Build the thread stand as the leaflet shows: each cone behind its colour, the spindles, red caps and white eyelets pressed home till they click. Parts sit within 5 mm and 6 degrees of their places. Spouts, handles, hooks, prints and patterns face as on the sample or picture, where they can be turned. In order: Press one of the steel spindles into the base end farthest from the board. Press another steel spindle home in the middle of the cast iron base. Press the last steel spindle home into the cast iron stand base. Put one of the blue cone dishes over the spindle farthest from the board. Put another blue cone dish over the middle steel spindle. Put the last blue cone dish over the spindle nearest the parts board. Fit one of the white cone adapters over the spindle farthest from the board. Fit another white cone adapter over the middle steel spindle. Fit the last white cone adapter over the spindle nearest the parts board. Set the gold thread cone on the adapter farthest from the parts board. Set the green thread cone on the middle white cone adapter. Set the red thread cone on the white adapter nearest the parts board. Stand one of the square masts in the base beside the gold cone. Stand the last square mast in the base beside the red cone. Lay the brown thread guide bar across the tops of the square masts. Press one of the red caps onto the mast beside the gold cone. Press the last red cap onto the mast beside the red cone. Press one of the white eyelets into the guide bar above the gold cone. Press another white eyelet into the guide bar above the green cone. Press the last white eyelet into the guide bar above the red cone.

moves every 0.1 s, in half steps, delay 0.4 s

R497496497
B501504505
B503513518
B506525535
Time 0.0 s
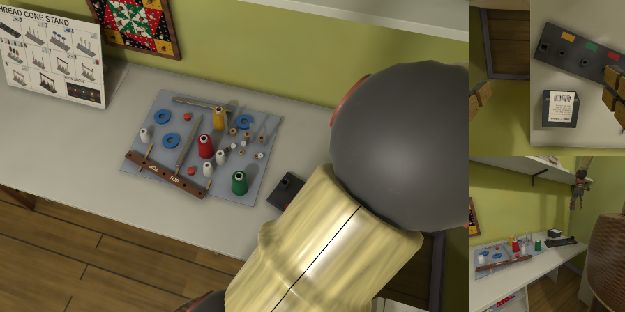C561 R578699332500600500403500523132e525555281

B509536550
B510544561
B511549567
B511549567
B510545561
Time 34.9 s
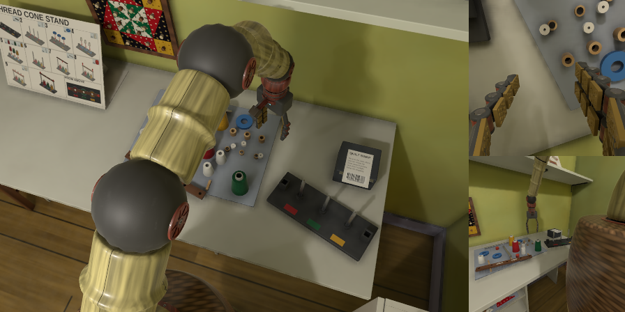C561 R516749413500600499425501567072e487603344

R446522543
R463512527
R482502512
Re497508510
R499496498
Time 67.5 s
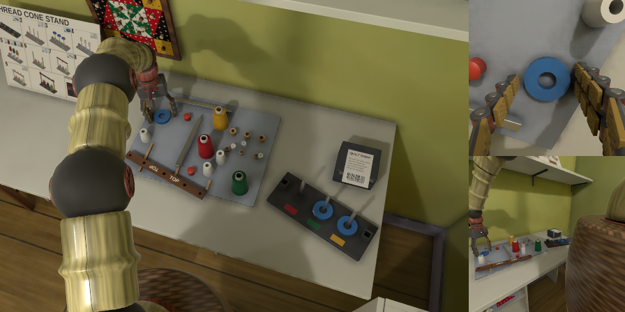C561 R424770443500600500401500486072e434633362

R502496499500500500460
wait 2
R501496496500500500460
R501496496500500500460
R501496496500500500460
R502496499500500500490
R502496499500500500490
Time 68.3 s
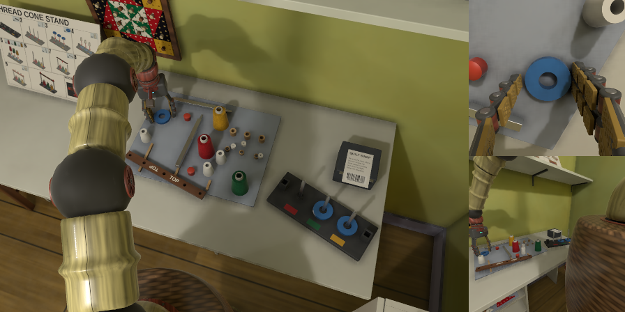C561 R424770443500600500401500486061e435633362

R502496499500500500490
hold
R503486497
R501468496
R505442495
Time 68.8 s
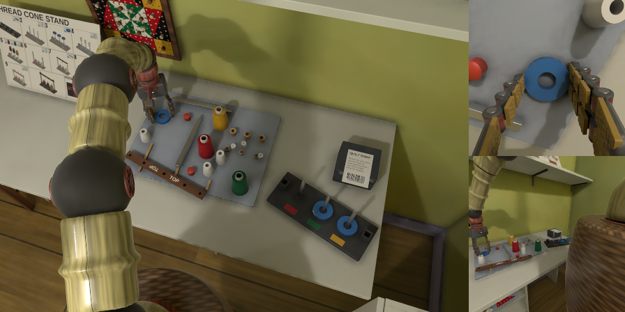C561 R424770443500600499401500486055e434633362

R510420493
R526412480
R547418466499498502500
R570438451499496502500
R583462442498494499500
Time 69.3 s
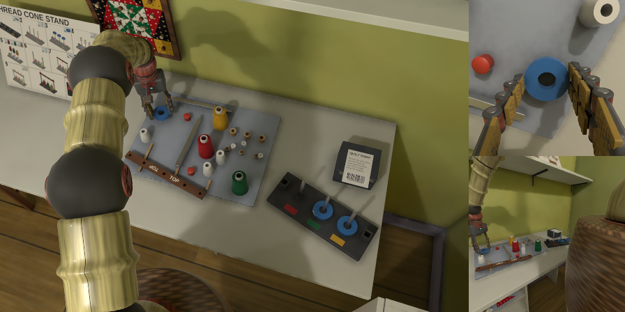C561 R425762443500600500401500486055e435628361

R588478438498494499500
R590482438498494499500
R590482438498494499500
R588480438499494498500
R589482436
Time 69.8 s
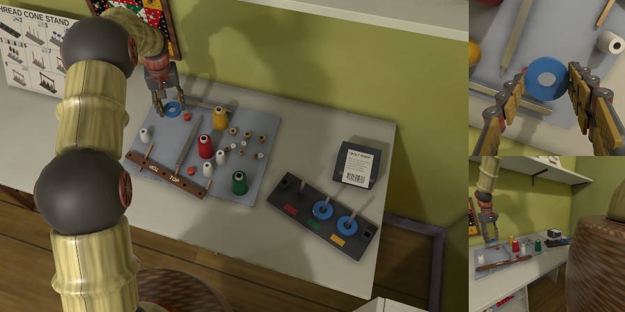C561 R440747432500600500401500483055e443607355

R589482436501496498500
R588482438500494500500
R586480437498494499500
R586480437498494499500
R586482437499494498500
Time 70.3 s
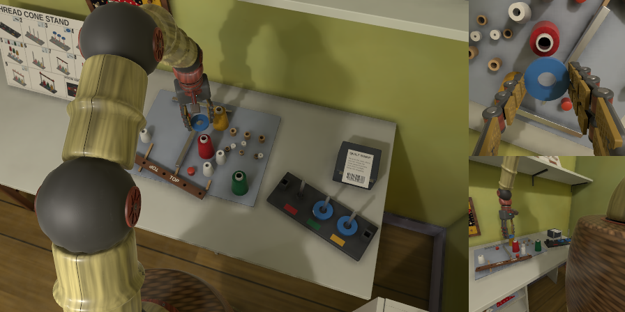C561 R464743415500600500402500479055e456594347

R586482437499494498500
R586480437499494498500
R588480438500494500500
R586480437500494500500
R586482437499496498500
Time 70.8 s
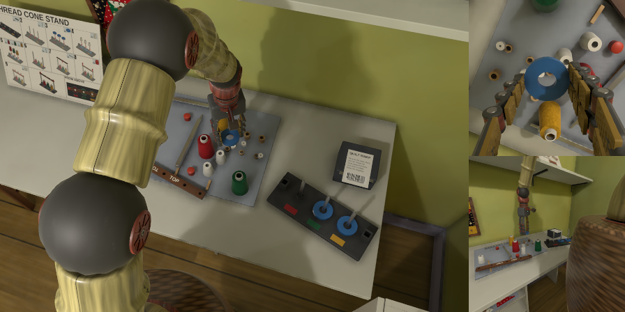C561 R485739401499600500404499473055e469586337

R585480437499496498500
R585480437499494498500
R586480437499494498500
R584486439498494499500
R580492444500494500500
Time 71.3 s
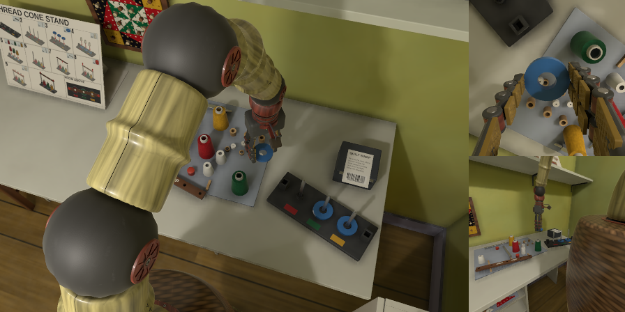C561 R511734382499600500405500468055e483580327

R563506455501496498500
R535522472499496498500
R512524487
hold
R498498499
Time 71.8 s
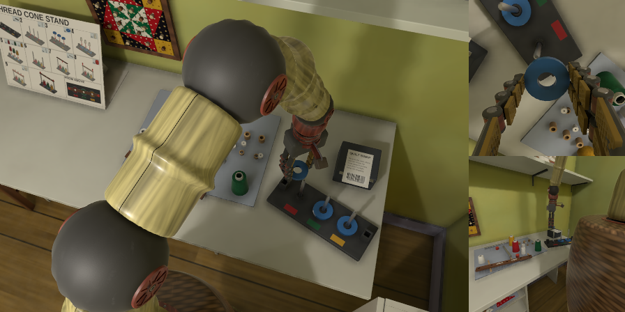C561 R533731367499600501407499463055e495577317

hold
hold
hold
hold
R496498499
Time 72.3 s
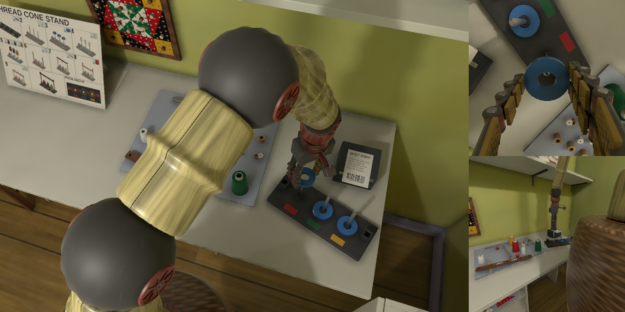C561 R536735365500600500408500461055e498580317

hold
hold
hold
R499506496502500501500
R501516496
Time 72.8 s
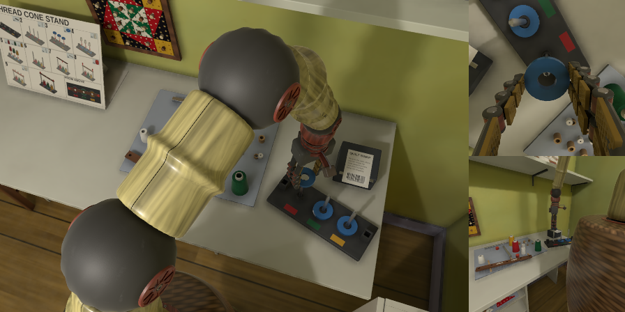C561 R536736365500600500408500461055e498580317

R501518496
R501514498
R497518497
R497528497
R497548497
R499566498
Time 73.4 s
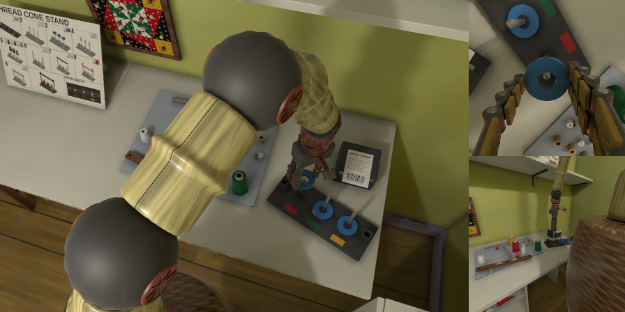C561 R537739364499600500408500461055e500582318

R499576498
R498572499502500499500
R499556498
R497538495
R499526498
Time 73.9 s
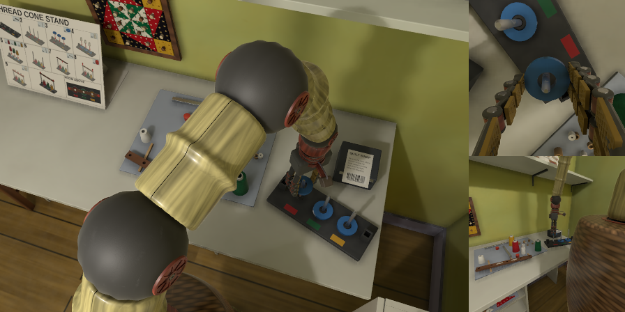C561 R536750364499600500408499461055e503591322

R497522497
R498516499
R500508500
hold
hold
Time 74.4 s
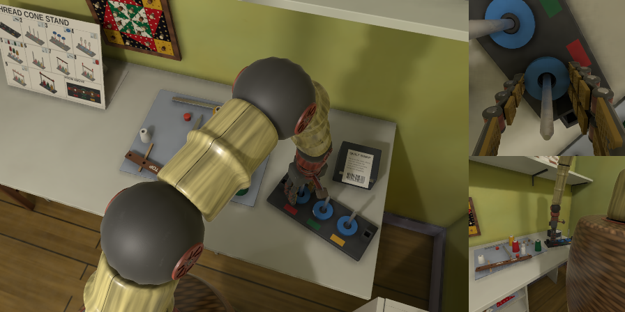C561 R537764364500600501408500461055e507602327

hold
hold
R499498498500500500512
hold
hold
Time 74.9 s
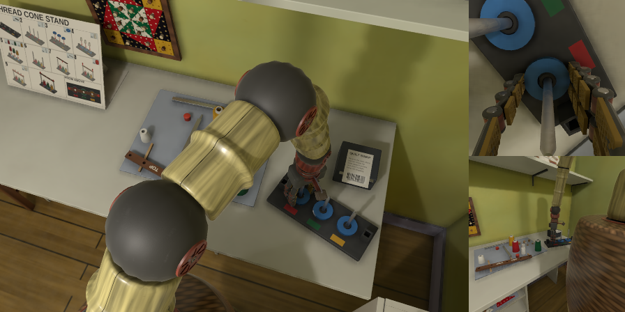C561 R537768365500600501408500461055e507604327

hold
hold
hold
R497492497
R497476497
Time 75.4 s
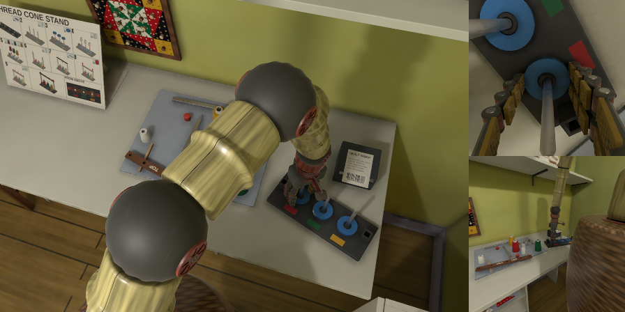C561 R537768364500600501408500461059e507604328

R499454498
R500430500
R499416498
R499408498
R496408499
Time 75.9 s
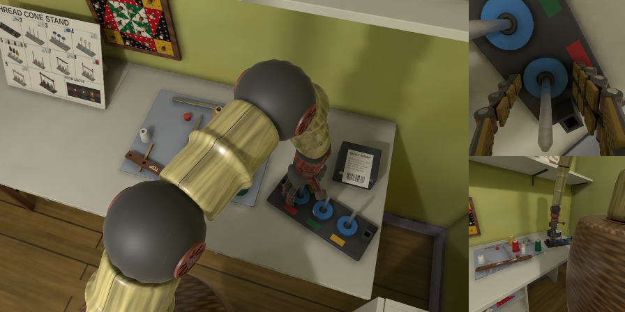C561 R536765364500600501408500461067e507603327

R489412503498494501500
R479422509498488501500
R459454520500478500500
R442486529500468500500
R432508533500464500500
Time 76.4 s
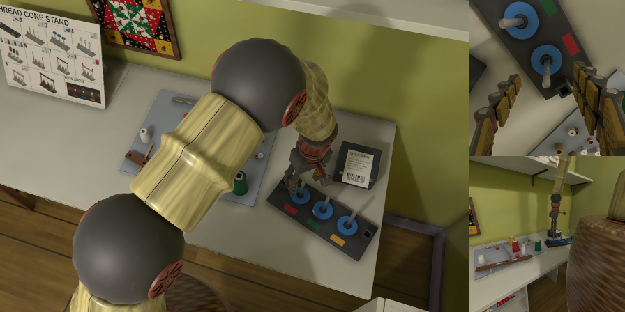C561 R536743365500600501408500461067e501587320

R436512536500462500500
R434512533500462500500
R434510533500462500500
R434512533499464502500
R434512533501464502500
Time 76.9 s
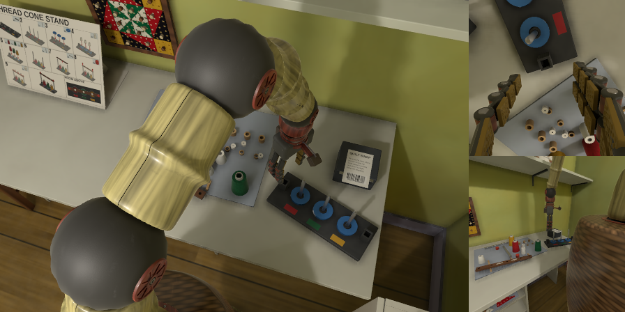C561 R525736371500600501419501442067e492580321

R436510534502464501500
R436510534502462501500
R434512533502462501500
R434512533500464500500
R436510534500464500500
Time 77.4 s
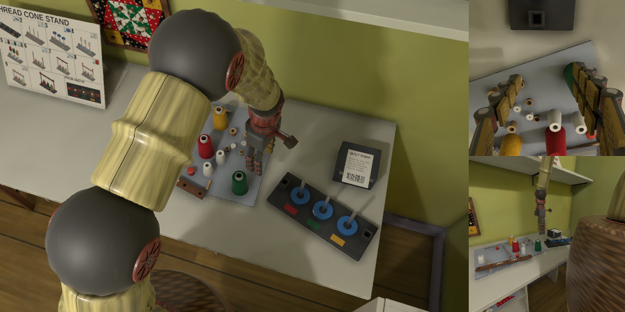C561 R507741381500600500446500416067e484583328

R436512534502464501500
R437514530502464501500
R440516529502464501500
R451522526500464500500
R462528518500466500500
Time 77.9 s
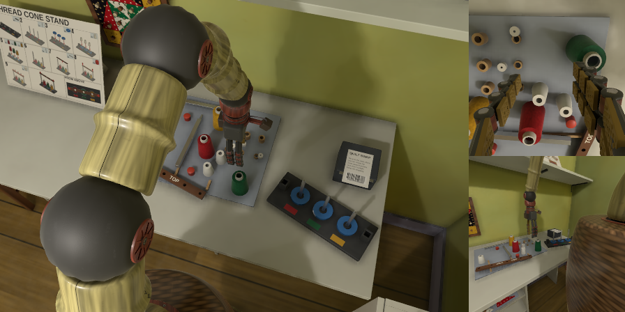C561 R490745391500600500479500402067e474587335

R478528510502474501500
R491522502501484502500
R497510497499492502500
R499500498
hold
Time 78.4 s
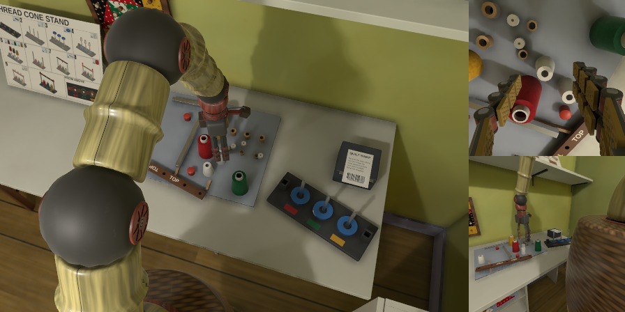C561 R477751398500600499508499400067e466593342

hold
R498514499502500499500
R498530499
R497540497501500498500
R498540499
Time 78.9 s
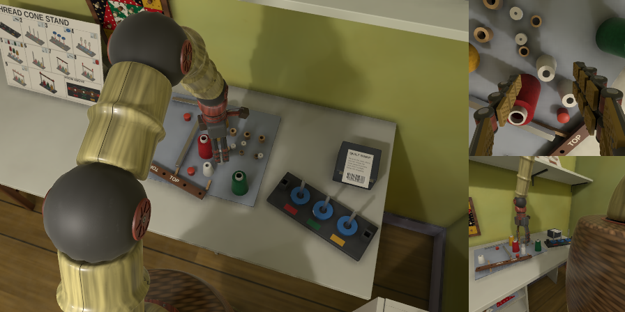C561 R476754399500600499516499401067e466596343

R499532498
R501520496
R501506498
hold
R499496498
